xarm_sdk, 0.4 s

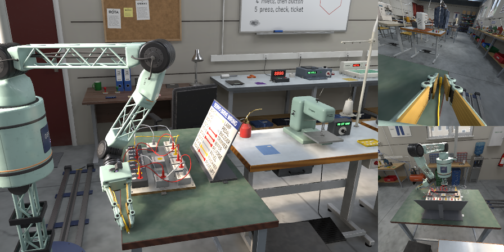R 471 -445 827, 15 -86 -49, -99 -17 0, 20. Base. Camera 489 -1459 1556, 20 92 -34, 98 -21 0
arm.set_servo_cartesian([470.6, -444.9, 827.2, 179.9, -60.5, -80.0])
arm.set_gripper_position(96)
base.move(0.0, 0.0, 0.0)

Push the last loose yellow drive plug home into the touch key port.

arm.set_servo_cartesian([470.5, -444.9, 824.7, 180.2, -60.2, -80.2])
